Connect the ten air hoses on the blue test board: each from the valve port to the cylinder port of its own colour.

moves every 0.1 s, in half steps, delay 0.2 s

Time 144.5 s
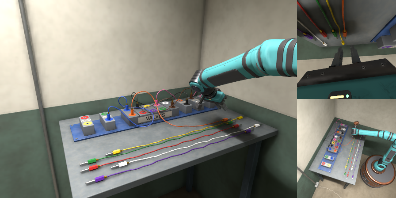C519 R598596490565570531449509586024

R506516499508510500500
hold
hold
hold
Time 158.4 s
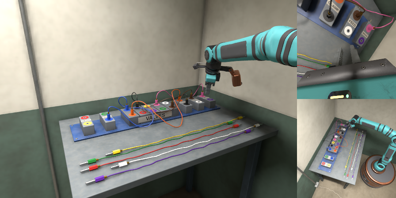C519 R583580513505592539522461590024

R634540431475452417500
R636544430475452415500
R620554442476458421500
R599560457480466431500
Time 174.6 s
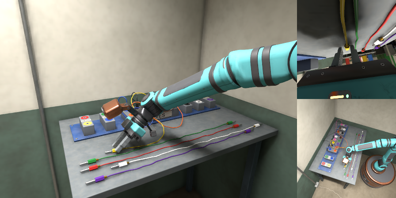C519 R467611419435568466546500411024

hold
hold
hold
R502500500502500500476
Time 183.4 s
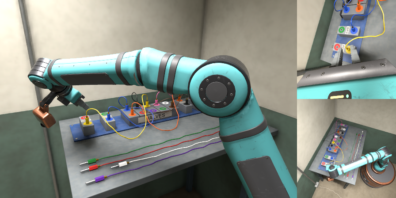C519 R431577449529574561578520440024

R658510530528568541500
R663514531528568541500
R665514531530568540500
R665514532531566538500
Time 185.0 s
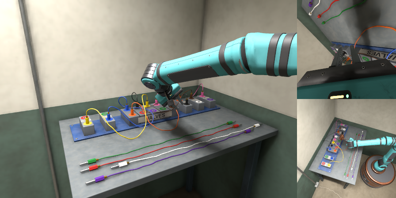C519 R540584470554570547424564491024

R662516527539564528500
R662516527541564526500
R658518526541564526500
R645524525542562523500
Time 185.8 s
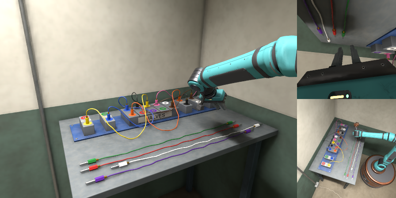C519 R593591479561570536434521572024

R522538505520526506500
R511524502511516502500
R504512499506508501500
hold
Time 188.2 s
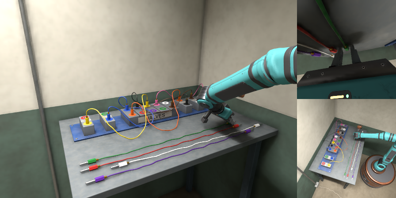C519 R605611482565568534454500589024

R500500498500500500476
hold
hold
hold
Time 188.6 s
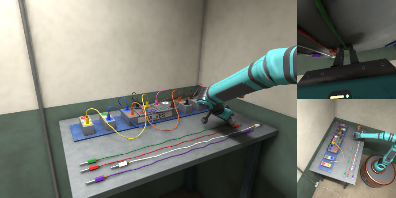C519 R605612482565568534454500589015

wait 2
R500490498498502502500
R500478498497504507500
R495454497493510514500
R491432498490514521500
R480414502488520529500
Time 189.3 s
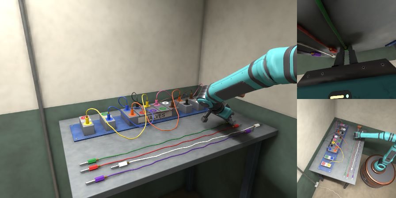C519 R605610482564570532455500589014

R471406509487522534500
R458404516486524538500
R449408518486524538500
R436412518488526540500
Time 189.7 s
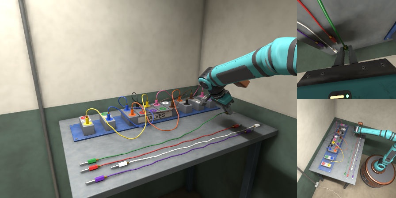C519 R601596483554582520466500594014

R427418514490526539500
R414424511493526541500
R403430506493526541500
R392434502495524542500
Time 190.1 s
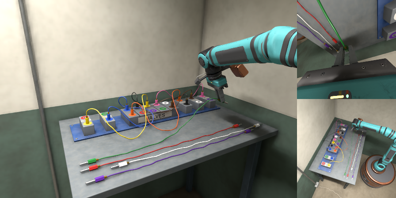C519 R590581486535593507480500598014

R385438501495524542500
R383440500498524544500
R383446500499526543500
R385454501501526543500
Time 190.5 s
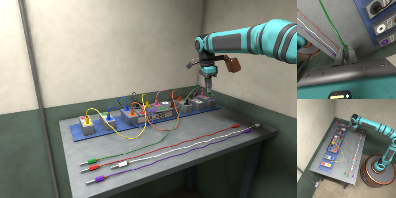C519 R572570487512599501495500600014

R389460500503526542500
R394466501503526542500
R396474501505526542500
R398482501507526541500
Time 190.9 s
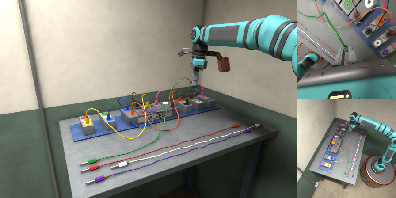C519 R553562488487599501510500599014

R400488500509526541500
R402492502512526542500
R404496503514526542500
R406498503515526540500
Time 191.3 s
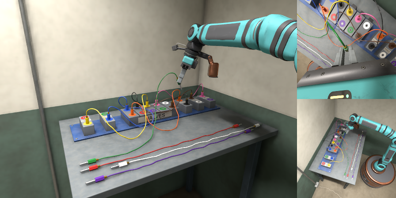C519 R535559488465593509525501597014

R410502502515526538500
R420504502514522534500
R434506500512520528500
R455508502511514520500
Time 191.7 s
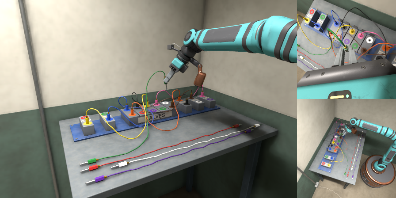C519 R521559489448583521538501593014

R473512500
R487510499503504505500
hold
R500500498
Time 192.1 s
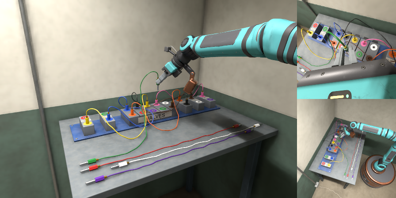C519 R511561489440573531546501589014

hold
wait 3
R507500503
R515502511
R530508524
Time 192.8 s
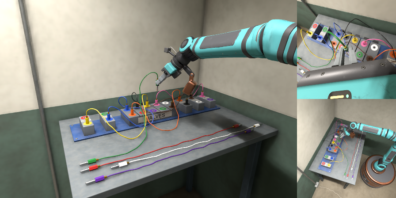C519 R511561489439573531547501588014

R542514533
R543528535
R535542529
R520552516
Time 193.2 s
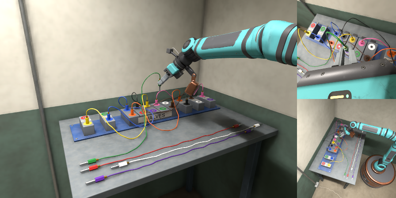C519 R515563493439573531546501589014

R510558506
R504560499
R502562498
R502562498
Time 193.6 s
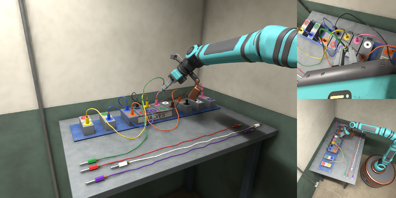C519 R519571497439573531546501589014

R500560498
R500552502
R499544506
R499530513
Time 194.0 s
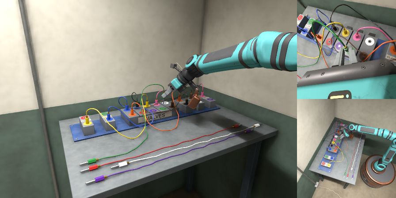C519 R519582497439573531547501588014

R499518513
R500512510
R501510504
R500510500
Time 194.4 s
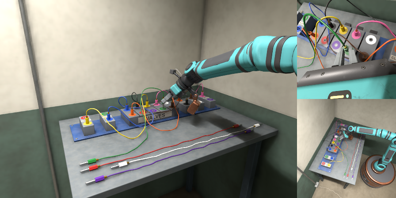C519 R519589499439573531547501589014

R500510498
hold
hold
hold
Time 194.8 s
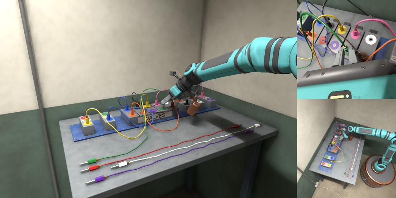C519 R519591500439573531547501588014

R502504498
R502510498
R502520498
R500528498
R500534498499500496500
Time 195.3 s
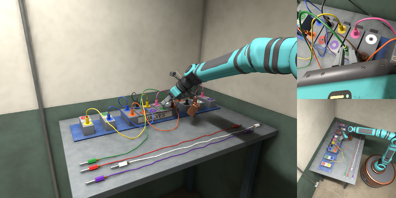C519 R519592500439573531547501589014

R500534498
R498540500496500493500
R498538500
R498532500
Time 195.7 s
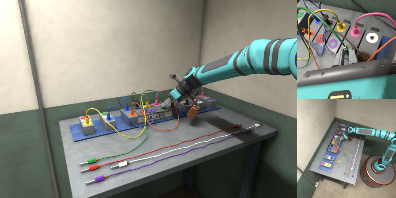C519 R519595500439572532547500588014

R498534500497500495500
R498536500
R498534500494500493500
hold
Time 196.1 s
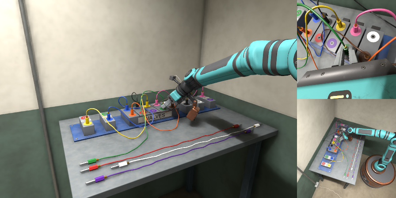C519 R519597500439572532547500589015

hold
R500514498497500497500
R500500498498500498500
R500496498
R500496498498500500510
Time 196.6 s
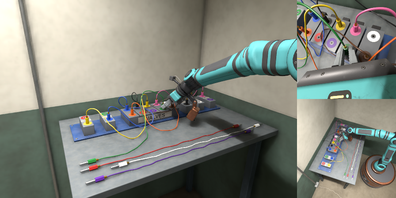C519 R519597500439573532546500589014

R502496498500500500500
hold
hold
R502494498
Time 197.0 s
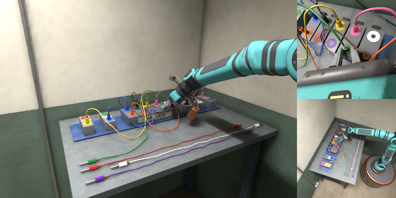C519 R519597500439573531546501589024

R503482497
R509466494502498500500
R516440490503492497500
R521424485509484494500
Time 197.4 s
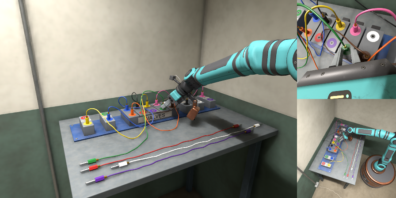C519 R519597500439573531546501589024

R521412483516470490500
R515414476526456486500
R500426463537436481500
R479446443547422479500
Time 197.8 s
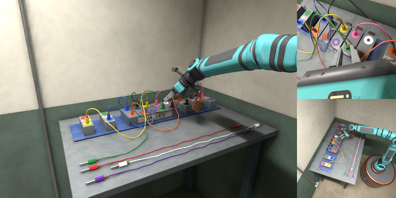C519 R523584497439574529536493593024

R449472417554408477500
R425494396561398480500
R407510379568392483500
R400520373571388488500
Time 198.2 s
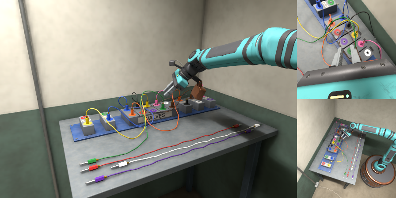C519 R520575490437575521496469595024

R395524370572388492500
R394522368573388496500
R394522366571388498500
R394522364572388502500
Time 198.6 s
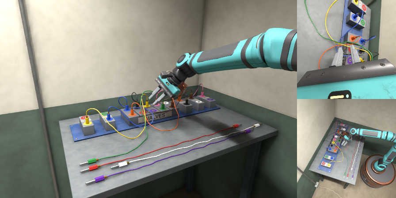C519 R501579466433574508436438545024

R394522364571388507500
R396522366572390508500
R398522365571392513500
R398522365571392515500
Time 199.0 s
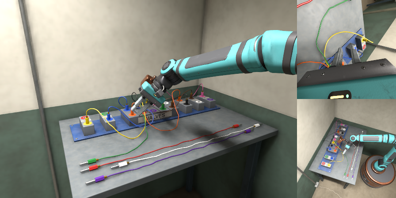C519 R485582446432573496429433478024

R400524367568394520500
R405526372566398522500
R415532386559406526500
R429538403553416527500
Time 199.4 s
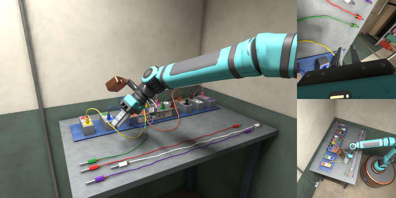C519 R465587420434573482477457413024

R445546430543430525500
R461550453534442523500
R476546475524458517500
R487536487518470514500
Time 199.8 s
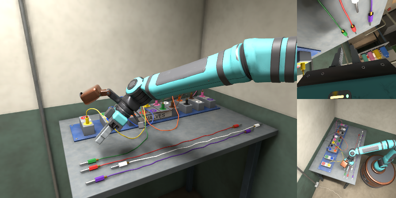C519 R454593406435571473523484404024

R494524493510482508500
R499514496505490505500
hold
hold
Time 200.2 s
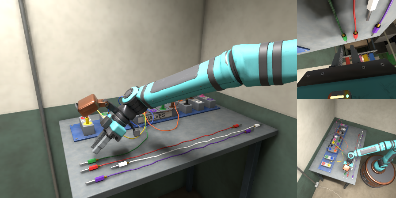C519 R451601402435569468544500410024

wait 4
R504496501
hold
hold
R502498500
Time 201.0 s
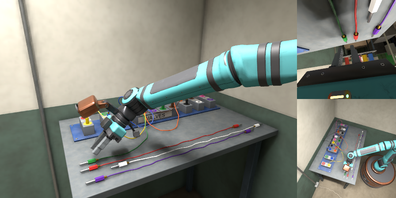C519 R451602402435569467545500411024

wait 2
R500504498
R495512497
R492524494500498502500
R488530494
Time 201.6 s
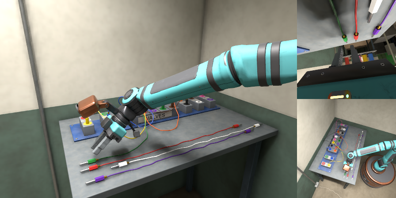C519 R451602402435569467545500411024

R490534494
R493534495
R497528495
R499520496
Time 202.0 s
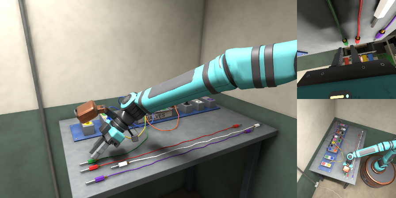C519 R449607401435568467546501411024

R502512498
R502506500
hold
hold
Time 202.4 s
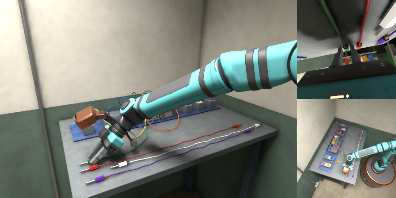C519 R448611401435568467546500411024

R502500500500500500476
hold
hold
R500500502500500500500
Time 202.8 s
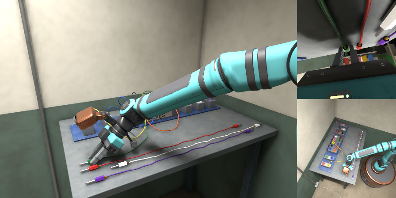C519 R448612401435568467546500411015

hold
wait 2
R504492501502498498500
R507480503503496495500
R514460507508488488500
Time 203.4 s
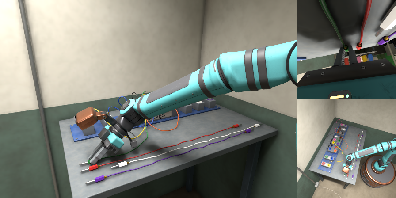C519 R448612401435568466546500411014

R519440512511482483500
R520424524513476477500
R516418535517472474500
R509420547521470473500
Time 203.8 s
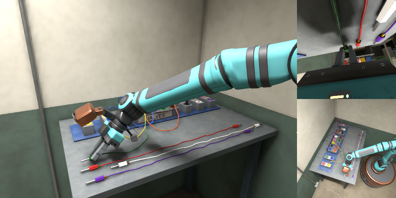C519 R450607402441573465551500414014

R503426557522468472500
R498430564522468472500
R497432566523468474500
R497434566525470476500
